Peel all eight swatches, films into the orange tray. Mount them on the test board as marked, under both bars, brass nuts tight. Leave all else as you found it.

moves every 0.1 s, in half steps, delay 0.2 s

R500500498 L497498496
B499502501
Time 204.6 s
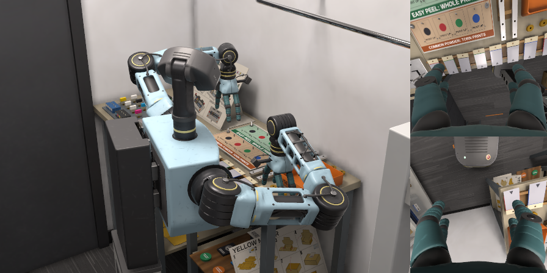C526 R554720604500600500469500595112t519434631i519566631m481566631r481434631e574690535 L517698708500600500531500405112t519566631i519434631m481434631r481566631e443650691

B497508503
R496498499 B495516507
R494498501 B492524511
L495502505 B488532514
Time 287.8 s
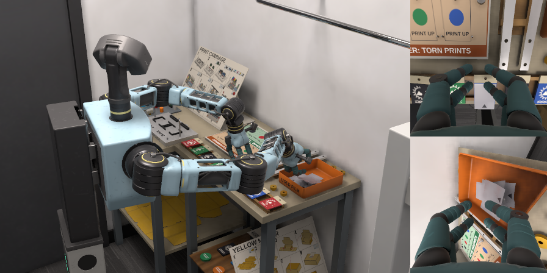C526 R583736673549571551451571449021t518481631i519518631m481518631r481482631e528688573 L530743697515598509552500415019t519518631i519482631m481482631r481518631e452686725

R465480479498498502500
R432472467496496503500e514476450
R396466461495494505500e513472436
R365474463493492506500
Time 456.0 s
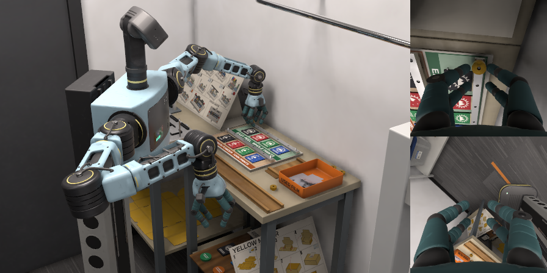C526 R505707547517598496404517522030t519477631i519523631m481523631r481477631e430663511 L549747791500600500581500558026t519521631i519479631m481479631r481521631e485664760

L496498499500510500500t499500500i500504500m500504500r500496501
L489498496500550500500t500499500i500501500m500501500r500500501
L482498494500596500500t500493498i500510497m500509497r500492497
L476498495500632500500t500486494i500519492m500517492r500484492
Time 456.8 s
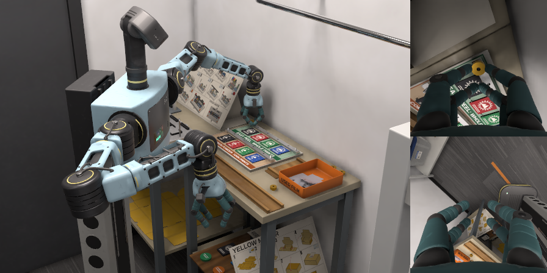C526 R505707547517598496404517522030t519477631i519523631m481523631r481477631e430663511 L546747790500600500599500487018t519516631i519483631m481495626r481506627e483659760

L481494516492652510500
L486494519493652514500
L490494522495652513500
L495496524498652509500
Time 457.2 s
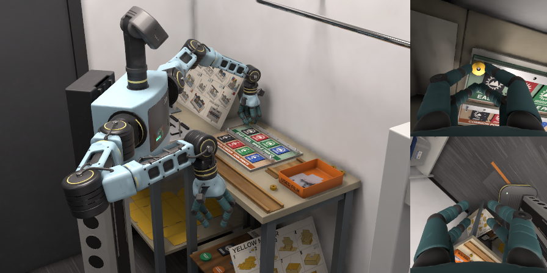C526 R505707547517598496404517522030t519477631i519523631m481523631r481477631e430663511 L543747792496600498554501416017t519516631i519483631m481495626r481506627e484661760

L499496523500652502500
L504496520500652500500
L506496519502644500500
L507496513500604500500
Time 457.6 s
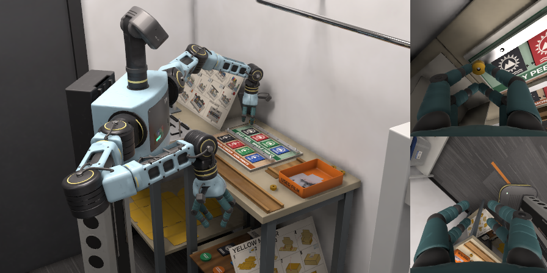C526 R505707547517598496404517522030t519477631i519523631m481523631r481477631e430663511 L542747796492600502471500404017t519516631i519483631m481495626r481506627e485664760

L504496507500558500500
hold
L498496500
hold
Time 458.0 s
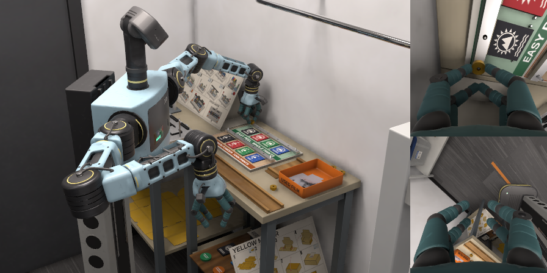C526 R505707547517598496404517522030t519477631i519523631m481523631r481477631e430663511 L544747798494600506425500433017t519516631i519483631m481495626r481506627e485664760

hold
Lt500492497i500513495m500506497r500494497
L496496499500494498500t500501500i500501500m500501500r500501500
L493496497500474498500t500502500i500498500m500498500r500502500
L492498493500450498500t500504500i500496500m500496500r500504500
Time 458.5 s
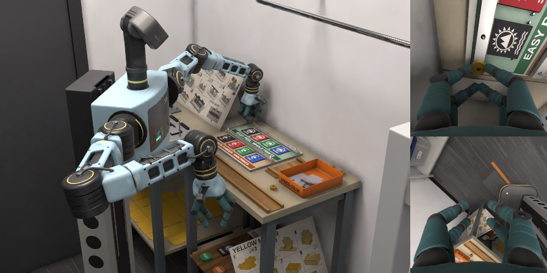C526 R505707547517598496404517522030t519477631i519523631m481523631r481477631e430663511 L544747798494600507423500436018t519517631i519483631m481494627r481506627e485664760

L489498488500410500500
L490498482500378500500
L491498477500356500500m500492502r500507502
L495498477500348498500t499500500m500491503r500509503
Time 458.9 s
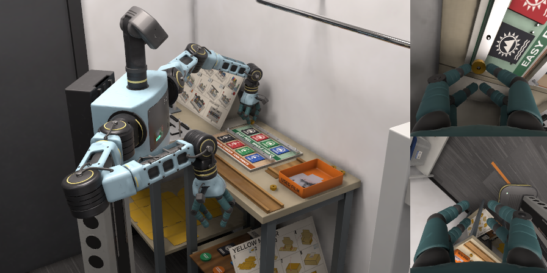C526 R505707547517598496404517522030t519477631i519523631m481523631r481477631e431663511 L542747797493600504448500414026t519521631i519479631m481491627r481510627e485663760

L499500476502346491500m500491503r500509503
L503500477505344487500m500493502
L507500476508344488500m500496502r500504502
L510500480506352491500m500497501
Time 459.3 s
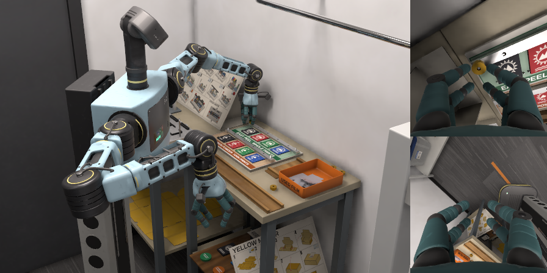C526 R505707547517598496404517522030t519477631i519523631m481523631r481477631e431663511 L542747794494600499531501405027t519521631i519478631m481482629r481518630e484661760

L507498486503394493500
L505498493501442496500
hold
L498498498500494500500
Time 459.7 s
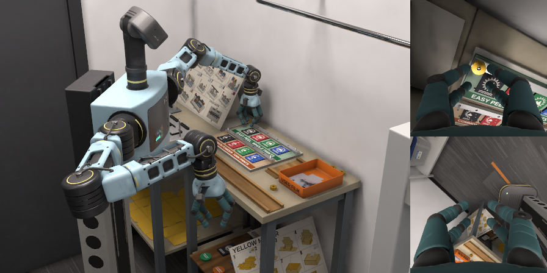C526 R505707547517598496404517522030t519477631i519523631m481523631r481477631e431663511 L544747791500600500588500452027t518521631i519478631m481479631r481521631e483658760

L498498498
hold
hold
Lt500490500i500510500m500510500r500495500
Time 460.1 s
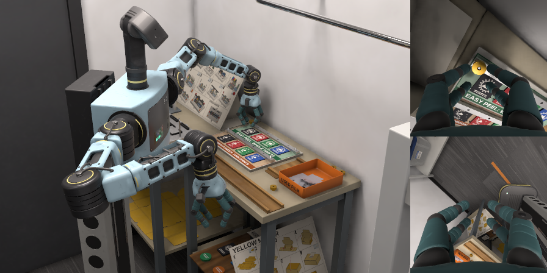C526 R505707547517598496404517522030t519477631i519523631m481523631r481477631e431663511 L544747791500600500590500457027t518521631i519478631m481479631r481521631e483658760

L498498498500502500500
Lt500501500i500505500m500504500r500494500
L496500499500502500500t500502499i500500499m500504500r500494500
L496500499500502500500r500495500
L498500498500504500500t500485495i500519492m500516493r500485493
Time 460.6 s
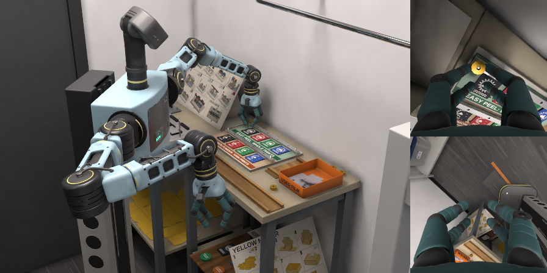C526 R505707547517598496404517522030t519477631i519523631m481523631r481477631e431663511 L544747791500600500590500456022t518519632i519481632m481486631r481516631e483658760

L496498501500514500500t500474489i500534482m500529482r500471482
L494498501500524500500t500468483i500543471m500536472r500465473
L493496504500538500500m500530477r500470477
L491496504500546500500
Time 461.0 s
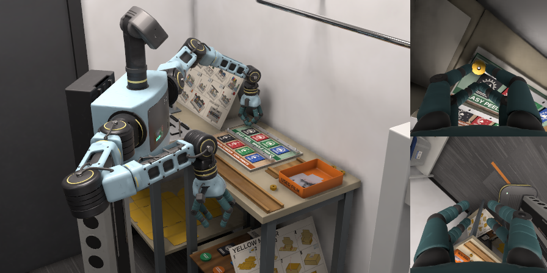C526 R505707547517598496404517522030t519477631i519523631m481523631r481477631e431663511 L544747791500600500589500453018t518517631i519483631m481495627r481506628e483658760

L491496506498552500500t500471484
L491496506496554503500
L493496508497554505500
L493496508497554505500
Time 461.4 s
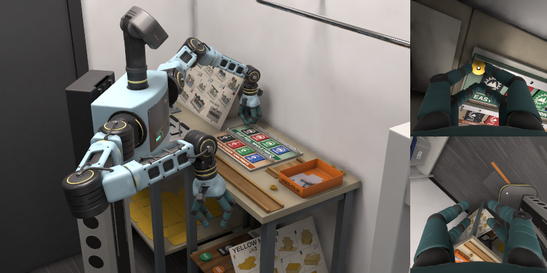C526 R505707547517598496404517522030t519477631i519523631m481523631r481477631e430663511 L543747791499600499572500431016t519516630i519484631m481496627r481506627e483658760

L493496508497554505500
L495496507497554505500
L495496507497556507500
L495496507497554507500
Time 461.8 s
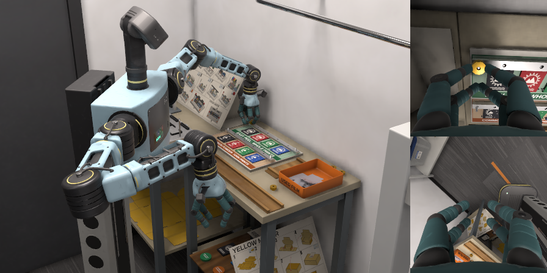C526 R505707547517598496404517522030t519477631i519523631m481523631r481477631e430663511 L542747793496600498548500412016t519516630i519484631m481496627r481506627e484661760

L495496507499556506500
L498496509499554504500
L498496509500556502500
L497496507500554500500
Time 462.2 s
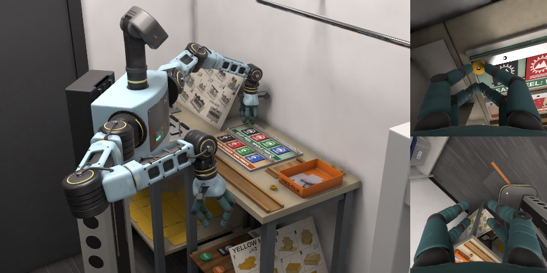C526 R505707547517598496404517522030t519477631i519523631m481523631r481477631e430663511 L542747794491600499518500402016t519516630i519484631m481496627r481506627e485663760

L497496505500544500500
L497496505500532498500
L498496502500524498500
L498496502500520498500
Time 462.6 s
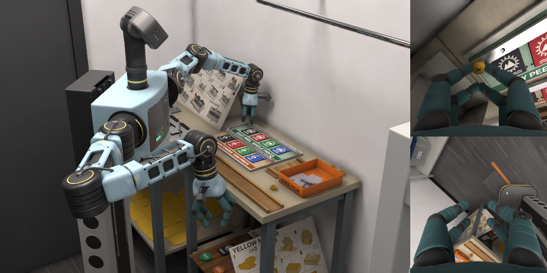C526 R505707547517598496404517522030t519477631i519523631m481523631r481477631e430663511 L542747795491600501490500400016t520516630i519484631m481496627r481506627e485664760

L498496502500520500500
L498496502500518500500
L498496500500514500500
hold
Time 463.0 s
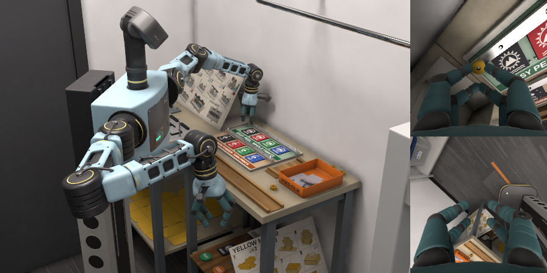C526 R505707547517598496404517522030t519477631i519523631m481523631r481477631e430663511 L542747796491600502481500402016t520516630i519484631m481496627r481506627e485664760

L498498498500500500500i501542471
Li501542471
Li501542471
Li502542471
